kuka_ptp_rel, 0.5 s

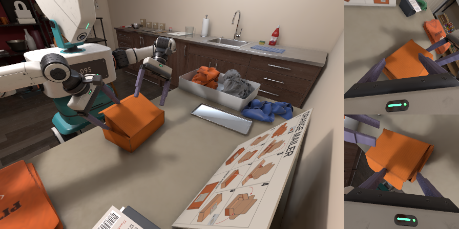R joints 110 43 -90 116 -58 68 -133, 357 -28 124, -7 49 -87, 41 -78 -48, 110. L joints 112 68 -91 123 -65 61 -141, 421 130 154, 26 -61 -75, -36 -78 51, 120. Torso joints 207. Base. Camera 891 -269 495, -53 63 -57, 75 66 2

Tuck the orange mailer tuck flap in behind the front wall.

R: PTP_REL {A1 -0.14, A2 -0.03, A3 2.28, A4 -3.81, A5 3.08, A6 1.32, A7 -2.22}
R: GRIP(113.8)
L: PTP_REL {A1 -7.80, A2 -1.69, A3 -6.52, A4 5.10, A5 -16.30, A6 -21.13, A7 0.13}
